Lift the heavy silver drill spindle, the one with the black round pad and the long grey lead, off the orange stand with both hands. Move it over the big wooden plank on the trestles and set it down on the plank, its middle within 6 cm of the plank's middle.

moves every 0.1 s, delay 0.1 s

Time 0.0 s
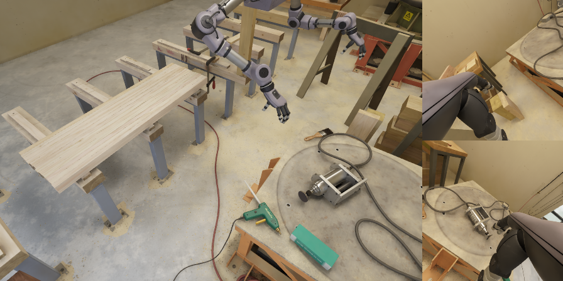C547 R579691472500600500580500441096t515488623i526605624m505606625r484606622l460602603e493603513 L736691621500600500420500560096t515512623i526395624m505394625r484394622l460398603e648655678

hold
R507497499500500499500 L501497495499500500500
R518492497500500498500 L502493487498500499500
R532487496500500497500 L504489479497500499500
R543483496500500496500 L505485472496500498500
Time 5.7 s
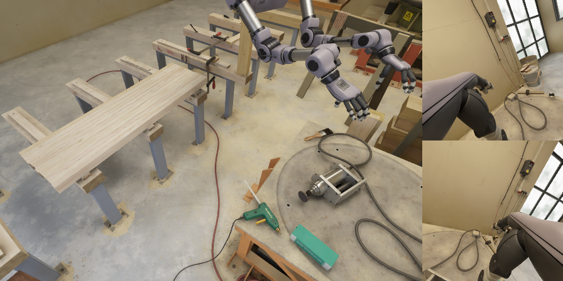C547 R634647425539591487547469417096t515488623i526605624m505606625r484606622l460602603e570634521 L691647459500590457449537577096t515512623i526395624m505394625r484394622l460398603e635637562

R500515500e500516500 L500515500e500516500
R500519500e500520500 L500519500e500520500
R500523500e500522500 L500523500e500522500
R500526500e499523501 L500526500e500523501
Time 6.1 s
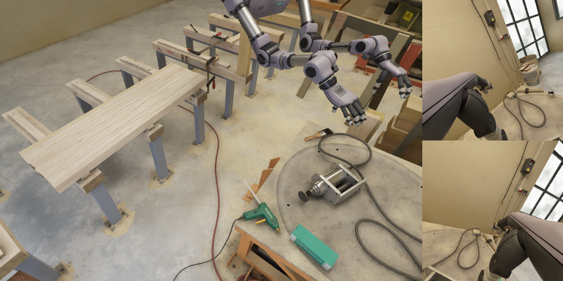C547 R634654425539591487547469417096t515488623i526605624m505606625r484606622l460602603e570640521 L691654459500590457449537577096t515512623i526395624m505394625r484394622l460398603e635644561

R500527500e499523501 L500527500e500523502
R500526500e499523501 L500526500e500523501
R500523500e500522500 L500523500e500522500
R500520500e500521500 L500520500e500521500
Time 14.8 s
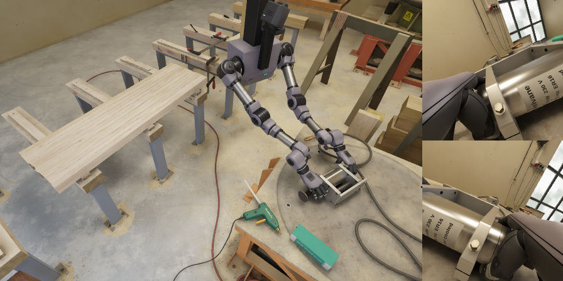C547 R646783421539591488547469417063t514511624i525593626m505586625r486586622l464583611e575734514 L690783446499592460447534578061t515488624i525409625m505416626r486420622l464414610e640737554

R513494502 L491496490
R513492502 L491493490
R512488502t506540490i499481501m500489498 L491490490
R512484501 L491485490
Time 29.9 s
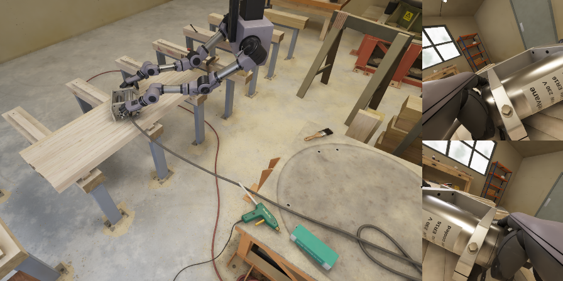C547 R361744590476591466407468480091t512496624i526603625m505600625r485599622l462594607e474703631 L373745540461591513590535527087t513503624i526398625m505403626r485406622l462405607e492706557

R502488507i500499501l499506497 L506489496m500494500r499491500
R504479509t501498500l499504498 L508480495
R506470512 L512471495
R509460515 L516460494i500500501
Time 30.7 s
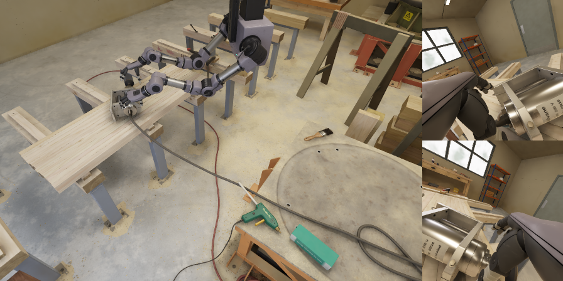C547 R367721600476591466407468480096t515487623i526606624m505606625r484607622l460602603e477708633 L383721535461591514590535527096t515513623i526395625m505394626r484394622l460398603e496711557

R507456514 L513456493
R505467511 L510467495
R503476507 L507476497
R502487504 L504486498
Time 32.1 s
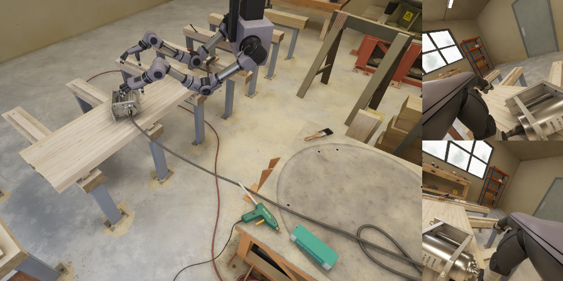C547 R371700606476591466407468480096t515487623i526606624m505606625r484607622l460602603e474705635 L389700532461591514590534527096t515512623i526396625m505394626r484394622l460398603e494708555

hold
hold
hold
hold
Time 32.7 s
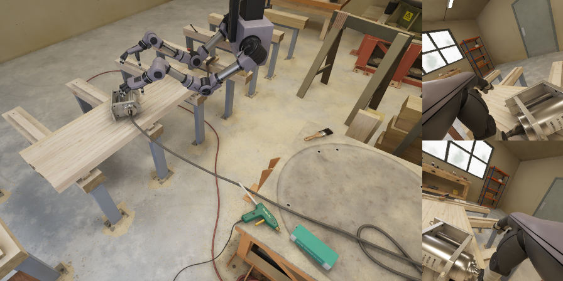C547 R371700606476591466407468480096t515487623i526606624m505606625r484607622l460602603e474705635 L389700532461591514590534527096t515512623i526396625m505394626r484394622l460398603e494708555

hold
hold
hold
hold
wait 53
done
